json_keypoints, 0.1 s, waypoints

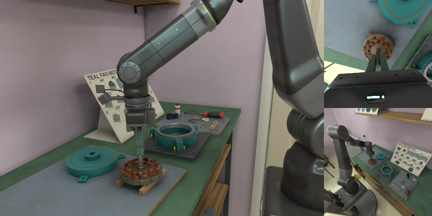R 494 111 108, 0 0 -100, 38 -92 0, 12. Base. Camera 187 648 403, 39 -88 -28, -92 -40 -3
{"arm": {"points": [493.7, 111.3, 227.6, 487.4, 126.0, 107.6, 499.7, 96.1, 107.6]}, "base": [0.0, 0.0, 0.000]}

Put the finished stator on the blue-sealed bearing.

{"arm": {"points": [493.8, 101.7, 252.1, 490.5, 110.1, 132.0, 498.2, 91.7, 132.2]}, "base": [-0.1, 0.0, 0.000]}
